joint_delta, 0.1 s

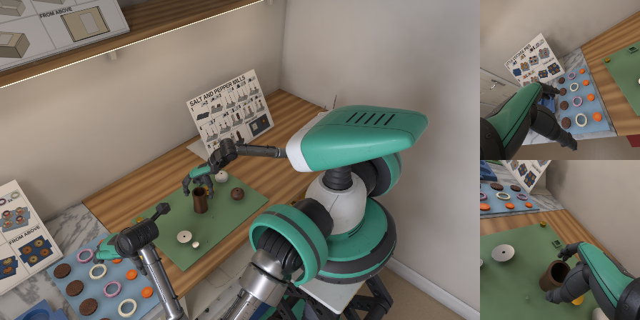R joints 62 15 -59 96 45 -75 39, 503 100 89, -11 18 -98, 87 50 -1, 75, tips 15 2 125, 23 91 126, 7 92 126, -10 40 66, -21 39 59. L joints -4 55 56 126 64 -108 16, 342 480 239, 0 0 -100, -96 -26 0, 96, tips 15 12 123, 21 -106 124, 4 -106 125, -13 -107 122, -28 -104 102. Torso joints 263. Base. Camera -231 654 1037, 52 -55 -65, -73 -69 0

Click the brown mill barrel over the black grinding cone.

R500501500501500500500498t500502500i500498500m500498500r500500499l501500500 B500500500
